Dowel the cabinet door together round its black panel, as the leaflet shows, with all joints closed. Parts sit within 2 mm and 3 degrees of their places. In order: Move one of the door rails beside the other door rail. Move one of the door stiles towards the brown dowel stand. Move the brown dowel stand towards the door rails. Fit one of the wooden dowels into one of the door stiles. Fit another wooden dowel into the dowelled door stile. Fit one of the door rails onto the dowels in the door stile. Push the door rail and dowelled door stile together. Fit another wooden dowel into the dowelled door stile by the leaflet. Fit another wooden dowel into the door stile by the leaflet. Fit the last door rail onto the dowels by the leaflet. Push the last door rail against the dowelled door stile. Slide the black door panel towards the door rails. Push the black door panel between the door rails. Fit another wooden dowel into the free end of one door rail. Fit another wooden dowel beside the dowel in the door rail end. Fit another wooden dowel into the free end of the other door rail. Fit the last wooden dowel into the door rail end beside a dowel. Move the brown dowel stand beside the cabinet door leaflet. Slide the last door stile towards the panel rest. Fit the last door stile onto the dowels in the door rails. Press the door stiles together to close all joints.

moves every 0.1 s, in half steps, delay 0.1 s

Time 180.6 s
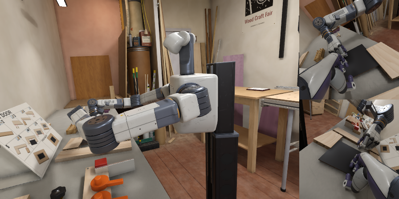C510 R411594490523597493518489402012t517528606i517567607m506543574r490540566l479539559e470554536 L418585456519597515522510403016t517475606i517430608m506457574r490459566l479461560e460542360

R506500467 L508472458e514482459
R510500454t500499500 L511470442e519482449
R511500452 L512470436
R509500453 L512468436
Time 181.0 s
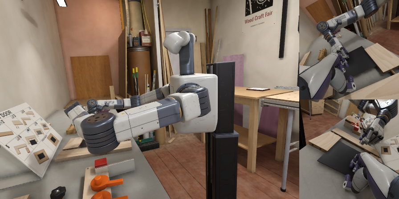C510 R413594482523597493518489402013t517527607i517567607m506543574r490540566l479539559e470556534 L420579446519597515522510403017t517476606i517430608m506457574r490459566l479461560e463539350

R509500456 L512468439
R508500461 L512468439500500500500
R506500467 L511470442
R505500472e497498495 L509476453
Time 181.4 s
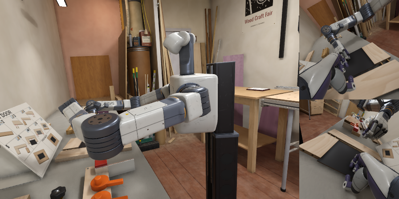C510 R414594474523597493518489402014t517527607i517567607m506543574r490540566l479539559e469557531 L422573434518597515522511403017t517476606i517430608m506457574r490459566l479461560e468537340

R504500478 L506484469e514490478
R503500483 L503494486e508488487
R503500486t500495500i499505500 L502498496e502492496
R501500494t500494500
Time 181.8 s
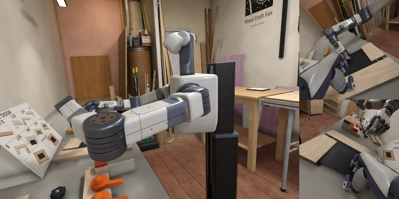C510 R415594470523597493518489402018t517524607i517569607m506543574r490540566l479539559e469557531 L423570430519597515522511403017t517476606i517430608m506457574r490459566l479461560e470535337

R499496503t500494500
R497478514t500498500
R496458519t500501500
R497456517
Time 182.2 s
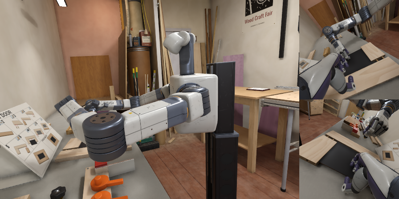C510 R415590472523597493518489402022t517520607i517572607m506543574r490540566l479539559e468555532 L423571429519597515522510403017t517476606i517430608m506457574r490459566l479461560e470535337

R498466511
R499482506
hold
hold
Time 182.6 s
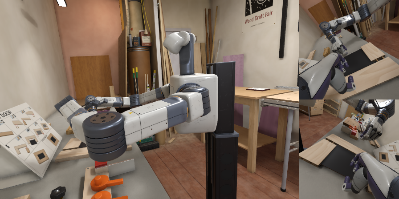C510 R414585474523597493518489402021t517522607i517572607m506543574r490540566l479539559e468553532 L423571430519597515522510403017t517476606i517430608m506457574r490459566l479461560e470535337

hold
Lt500503504i499496506
R500500500 Lt500512514i497485515
Lt502524517i498473516
Lt498531511i500471508
Lt498524503
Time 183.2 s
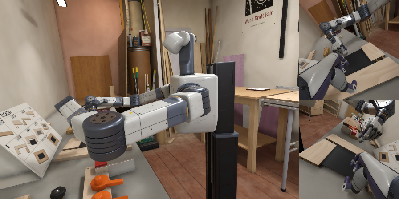C510 R414585474523597493518489402021t517522607i517572607m506543574r490540566l479539559e468553532 L423571430519597515522510403054t518499624i515403625m506457574r490459566l479461560e470535337

Lt498512500i501492499
Lt499504500
Lt499502500
hold
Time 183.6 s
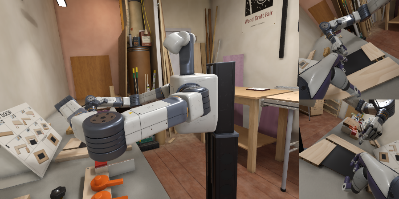C510 R414585474523597493518489402021t517522607i517572607m506543574r490540566l479539559e468553532 L423571430519597515522510403072t515512623i515394624m506457574r490459566l479461560e470535337

hold
R500494500e500492500 L500494500e500496500
R500482500e500480500 L500482500e500484500
R500468500e500468500 L500468500e500470500
R500456500e500458500 L500456500e500458500
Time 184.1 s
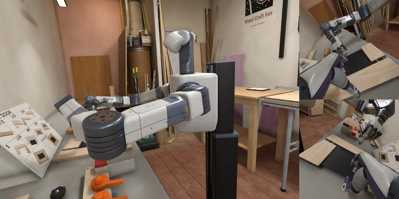C510 R414582474523597493518489402021t517522607i517572607m506543574r490540566l479539559e468550532 L423567429519597515522510403072t515513623i515394624m506457574r490459566l479461560e470532337

R500446500e498452501 L500446500e498450501
R500448500e498454501 L500448500e498454501
R500456500e500460500 L500456500e500460500
R500460500e500460500 L500460500e500462500
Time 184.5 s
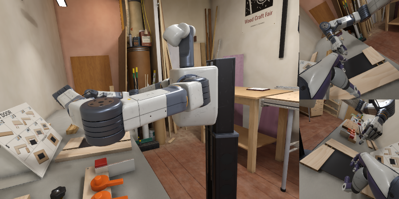C510 R414573474523597493518489402021t517522607i517572607m506543574r490540566l479539559e468541533 L423558429519597515522511403072t515513623i515394624m506457574r490459566l479461560e470523337

R500462500e500460500 L500462500e500460500
R500460500e500460500 L500460500e500460500
R500460500e500460500 L500460500e500460500
R500460500e500460500 L500462500e500460500
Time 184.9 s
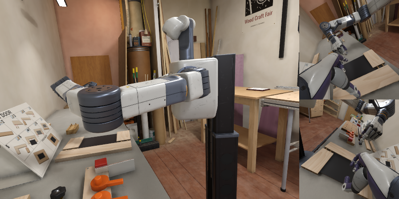C510 R414564474523597493518489402021t517522607i517572607m506543574r490540566l479539559e468532533 L423550429519597515522511403072t515513623i515394624m506457574r490459566l479461560e470514338

R500460500e500460500 L500462500e500460500
R500460500e500460500 L500460500e500460500
R500460500e500460500 L500460500e500460500
R500462500e500460500 L500462500e500462500
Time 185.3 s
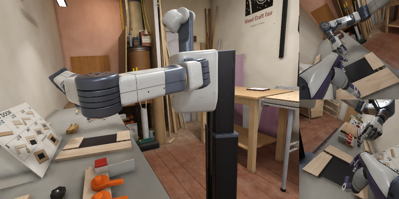C510 R414556474523597493518489402021t517522607i517572607m506543574r490540566l479539559e468524533 L423541429519597515522510403072t515513623i515394624m506457574r490459566l479461560e470506338

R500462500e500462500 L500462500e500462500
R500464500e500462500 L500464500e500462500
R500464500e502462499 L500464500e500462500
R500470500e502462499 L500470500e502462499
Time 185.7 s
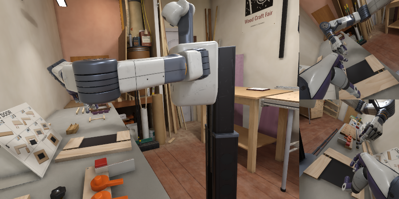C510 R414548474523597493518489402021t517522607i517572607m506543574r490540566l479539559e468516533 L423534429519597515522510403072t515513623i515394624m506457574r490459566l479461560e470498338

R500482500e502476499 L500482500e500474500
hold
hold
hold
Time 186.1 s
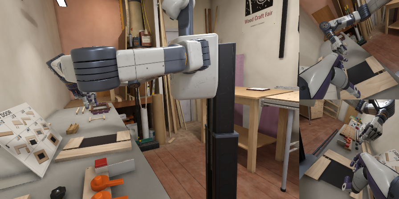C510 R414545474523597493518489402021t517522607i517572607m506543574r490540566l479539559e468513532 L423531429519597515522510403072t515513623i515394624m506457574r490459566l479461560e470495337

R500498500
hold
B500500501
B500500509
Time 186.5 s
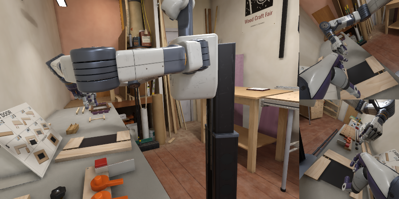C510 R414545474523597493518489402021t517522607i517572607m506543574r490540566l479539559e468513532 L423531429519597515522510403072t515513623i515394624m506457574r490459566l479461560e470495337

B500500524
B500500542
B500500556
B500500563
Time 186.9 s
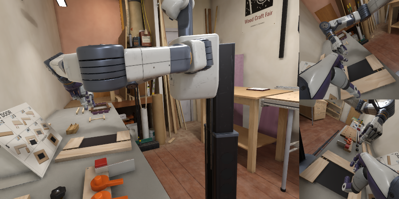C510 R412545461524597495526489404021t517522607i517572607m506543574r490540566l479539559e459513522 L425531418517597516531510405072t515513623i515394624m506457574r490459566l479461560e483495328

B500500564
B500500558
B500500546
B500500529
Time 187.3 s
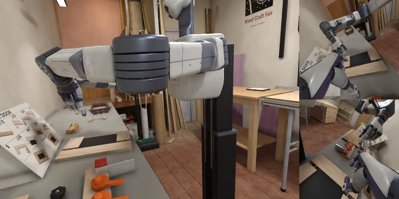C510 R412545432524597500545489411021t517522607i517572607m506543574r490540566l479539559e447513503 L432531392514597520549511413072t515513623i515394624m506457574r490459566l479461560e503495317

B500500512
hold
hold
hold
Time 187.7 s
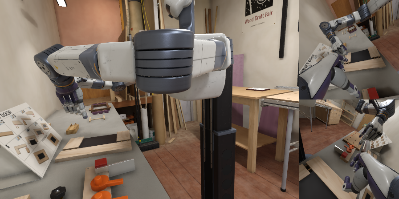C510 R412545429524597501546489412021t517522607i517572607m506543574r490540566l479539559e445513501 L433531390514597520550511414072t515513623i515394624m506457574r490459566l479461560e506495316

hold
hold
hold
hold
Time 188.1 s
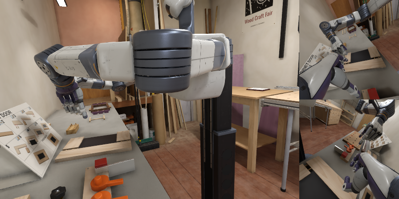C510 R412545429524597500546489412021t517522607i517572607m506543574r490540566l479539559e445513501 L433531390514597520550510414072t515513623i515394624m506457574r490459566l479461560e506495316

R498502504501502502500t499501500i500499500 L502504503500498500500t500496501i500501500
R486508522503510508500t500505500i501495500 L511520512502488499500t500486502i500511502
R473514542506518516500 L521540520502476496500t500485501i500512501
R465520560507526522500i501495500 L528552527502466496500i500515501
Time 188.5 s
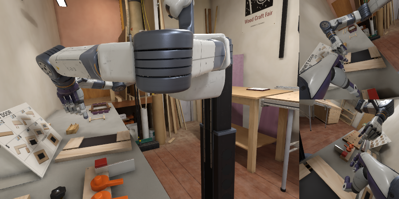C510 R410546432520598501543492410017t517524607i517569608m506543574r490540566l479539559e446514506 L435533391513597521555511417061t515505624i515401625m506457574r490459566l479461560e508496314

R462522565508528526500i500495500 L531558532501462494500i499512500
R461524567509530528500t500502499 L532560534502462496500i500512500
R460524566509528528500t500502500 L531560535502462496500t500498498i500511500
R460522563510528525500t500503500 L531560532504462495500t500490500i500512500e508504497
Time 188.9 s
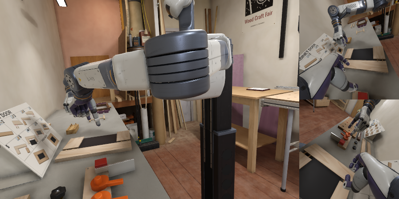C510 R400552447501600506522505403011t517528606i518563608m506543574r490540566l479539559e450515520 L441547398510596526577509437043t515496624i515420625m506457574r490459566l479461560e513498312

R460524563510528525500t500501500 L531560532504462495500t500488500i500510500
R460524563508530526500t501502499i501496499m500500499r500500499 L531558532504464495500t500489500i500505500
R459526564509530528500t500502500i500499500m500500501r500501500 L532560534504462495500t500490500i500503500
R457524565509528528500t500503499i500497499m500500499r500500499 L532560534501462494500t500500499i500504500
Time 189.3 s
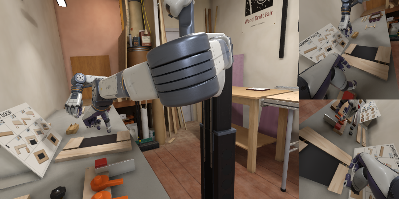C510 R391556460485598514499514401007t518530606i518561607m506543574r490540566l479539559e455515531 L448559405506595530591507459025t515482624i515428626m506457574r490459566l479461560e513504312

R459526564510528525500t500501500i500501500m500500501r500500501e522494543 L531558535502462496500t501490498i502514497m500500498r500500498l500500498
R460526563510530525500 L530558533502462496500t500496500i500501500m500500501r500501500l500500499
R459524564509530528500i500502501 L530560533502460496500t500497501m500500501
R459524564509528528500 L531560535502460496500t499500501i498493501r500500501l500500501
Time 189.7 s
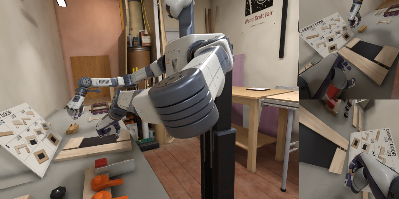C510 R383561472473593523479518404006t518532606i518562607m506543574r490540566l479539559e460514539 L453569411502595532598504482016t515476624i516435625m506457574r490460565l478461559e513520317

R459526561510528525500 L531558535502462496500i499497500e498572540
R458526562510528525500 L531558532502462496500
R458528562509528528500 L528558531502464496500
R456528563509530528500 L522560526502474496500
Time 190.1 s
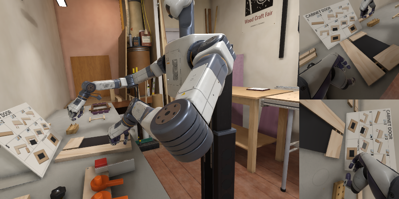C510 R374566486463586536457518412007t518531606i518563608m506543574r490540567l479539559e464516543 L460581418495594534600501509018t515477624i515430625m506457574r490460566l478461560e514535326

R459526561511530527500 L512554518501486497500
R458526562511530527500 L505540514
R457528561509528528500 L499522513500498500500
R455528562509528528500 L497508509e491502508
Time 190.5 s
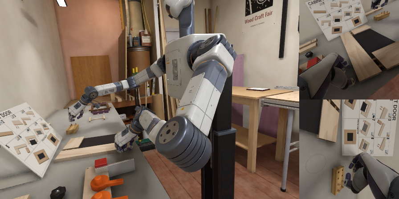C510 R365571499457575550436514424007t518531606i518563608m506543574r490540567l479539559e466520543 L462591422494594534598500519018t515477624i515430625m506457574r490460566l478461560e515541331

R455526562511530527500
R455526562511530527500
R459526557510528525500
R468522546509522520500
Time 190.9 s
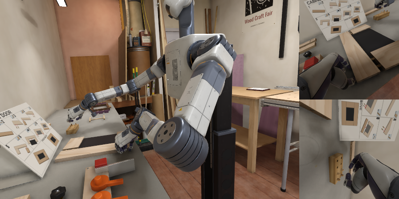C510 R355576514456562565419504441007t518531606i518563608m506543574r490540567l479539559e465527538 L462591423494594534598500519018t515477624i515430625m506457574r490460566l478461560e514541332

R478514532505514514500
R488506518503508508500
hold
hold
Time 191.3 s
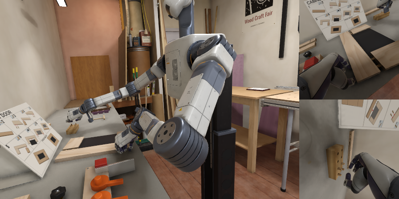C510 R352578519457558569415500447007t518531606i518563608m506543574r490540567l479539559e465529535 L462591423494594534598500519018t515477624i515430625m506457574r490460566l478461560e514541332

hold
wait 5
R499514498
R501528497
R501534497
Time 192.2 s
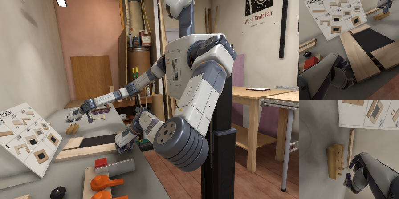C510 R352580519457558569415500447007t518531606i518563608m506543574r490540567l479539559e465530534 L462591423494594534598500519018t515477624i515430625m506457574r490460566l478461560e514541331

R500528500
R500522500
R500518500
hold
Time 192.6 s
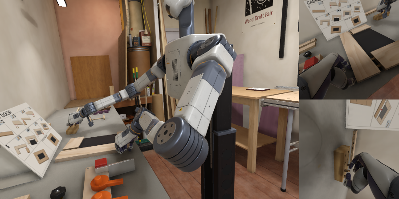C510 R352585518457557570415500447007t518531606i518563608m506543574r490540567l479539559e465532532 L462591423494594534598500519018t515477624i515430625m506457574r490460566l478461560e514541331

R500504500
hold
Rt500505500i500495500
hold
Ri501495500
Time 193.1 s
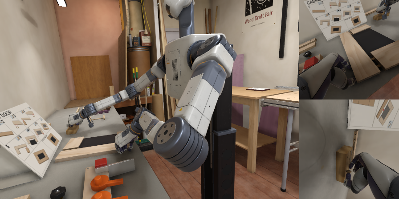C510 R352586518457557570415500447003t518534606i518561608m506543574r490540567l479539559e465533531 L462591423494594534598500519018t515477624i515430625m506457574r490460566l478461560e514541331

Ri501495500
Ri501495500
Rt500496501i500495500
Rt500498500i500499499r500500499
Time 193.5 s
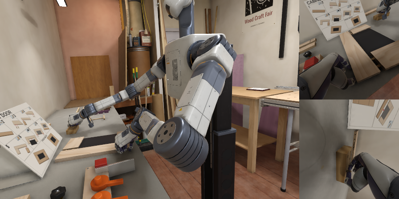C510 R352586518457557570415500447000t518536606i519555608m506543574r490540567l479539559e465533531 L462591423494594534598500519018t515477624i515430625m506457574r490460566l478461560e514541331

Rt500503499i500497498m500500498r500500498l500500499
R500490500t501505498i501496498m500500497r500500497l501500497
R500474500t500504498m500500497r500500497e497484514
R500460500i501496498m500500497r500500497l501500497e498478518
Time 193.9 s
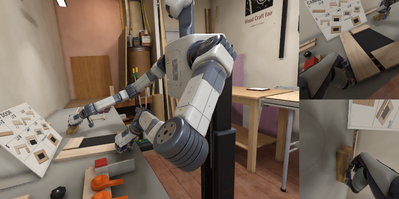C510 R352585518457557570415500447000t518535607i519553608m506543572r490540564l479539557e465531532 L462591423494594534598500519018t515477624i515430625m506457574r490460566l478461560e514541331

R500452500t500505498m500500497r500500497
R512458485493502497500m500500497r500500497l500500498
R530468458483506492500m500500497r500500497l500501498
R549480433474510486500
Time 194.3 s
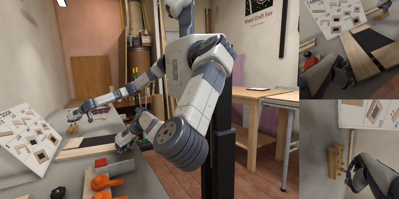C510 R355576515459562567414499449000t517535607i519553608m506543568r490540560l479539554e465528536 L462591423494594534598500519018t515477624i515430625m506457574r490460566l478461560e514541331

R557488420470514484500m500500497r500501498l500501498
R563494419467516484500
R568496423466514485500e506506501
R567496435466514485500m500501499r499501499l500501499
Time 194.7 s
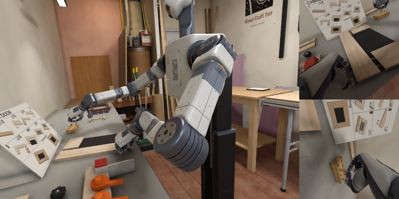C510 R366575500471577556410498456000t517535607i519553608m507543565r490541558l479540552e466530536 L462591423494594534598500519018t515477624i515430625m506457574r490460566l478461560e514541331

R568494447463512484500
R570496457463512484500
R570496467464512486500
R573496475464512486500
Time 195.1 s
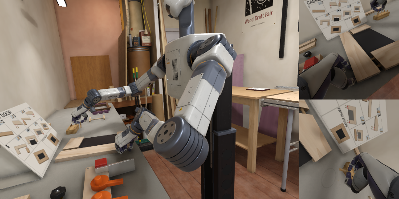C510 R381574489483591537407497465000t517535607i519553608m507544565r490541558l478541552e470531540 L462591423494594534598500519018t515477624i515430625m506457574r490460566l478461560e514541332

R574498481462510487500
R575500490463508489500 L500500500
R578502498462508487500
R578504508461508488500e555470564
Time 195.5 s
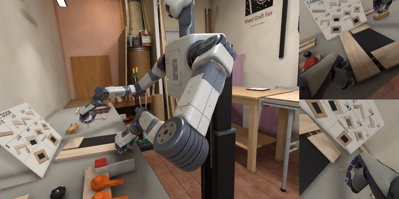C510 R399574484494599509404496473000t517535607i519553608m507544565r490541558l478541552e480530550 L462591423494594534598500519018t515477624i515430625m506457574r490460566l478461560e514541331

R577508513461506488500
R578514520462506490500
R582522525461504488500
R586532534461504488500
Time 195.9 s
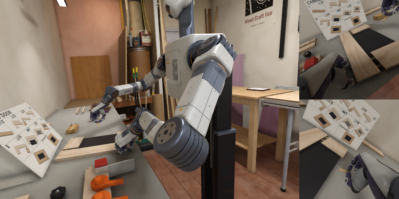C510 R413576486500599485403496477000t517535607i519553608m507544565r490541558l478541552e493520564 L462591423494594534598500519018t515477624i515430625m506457574r490460566l478461560e514541331

R584542542461504488500
R581546545463502489500
R572544543467502491500
R563540540471502493500
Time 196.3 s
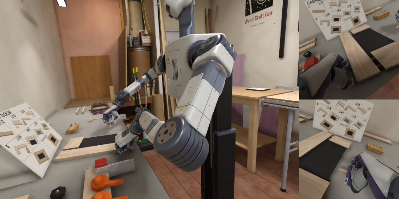C510 R432585494507590458402498481000t517535607i519553608m507544565r490541558l478541552e501501572 L462591423494594534598500519018t515477624i515430625m506457574r490460566l478461560e514541331

R555538528476500492500
R547534519480498492500
R536530514484500494500
R523528506
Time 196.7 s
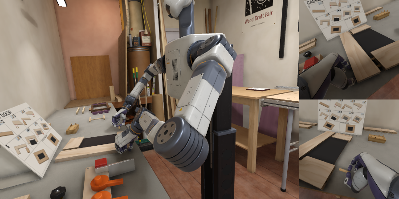C510 R441591498511583446402500480000t517535607i519553608m507544565r490541558l478541552e504499573 L462591423494594534598500519018t515477624i515430625m506457574r490460566l478461560e514541331

R511526495
R502514492
hold
R500502500
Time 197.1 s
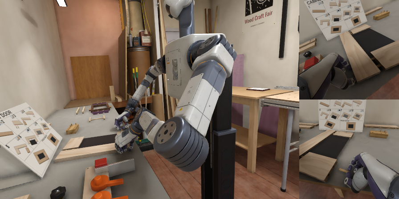C510 R443595497511582444402500481000t517535607i519553608m507544565r490541558l478541552e505503573 L462591423494594534598500519018t515477624i515430625m506457574r490460566l478461560e514541331

hold
hold
hold
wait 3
R501498490 L500502500
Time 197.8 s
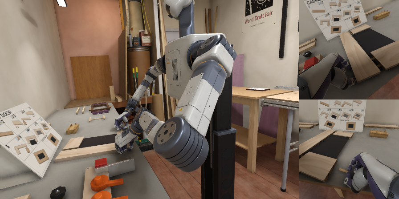C510 R443595497511582444402500481000t517535607i519553608m507544565r490541558l478541552e505503573 L462591423494594534598500519018t515477624i515430625m506457574r490460566l478461560e514541331

R501496480503500501500
R502494477506500501500 L499502503
R501496480
R502498484
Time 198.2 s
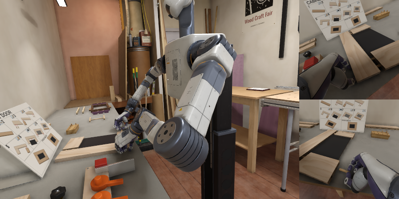C510 R443594494511583446402500481000t517535607i519553608m507544565r490541558l478541552e505505573 L462592423494594534598500519018t515477624i515430625m506457574r490460566l478461560e514541332

R502500489
R502500492 Lt501500500
R502500492
R502500492 L499502503
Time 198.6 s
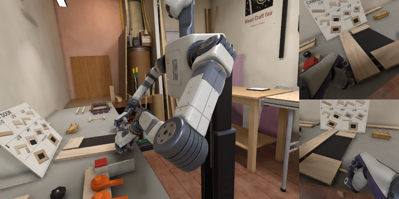C510 R444594491511583446402500481000t517535607i519553608m507544565r490541558l478541552e506507573 L462592423494594534598500519018t515477624i515430625m506457574r490460566l478461560e514541332

R502500492t501504498r500501500 L498502504
R502500489 L499502506
R502500489 L499502506
hold
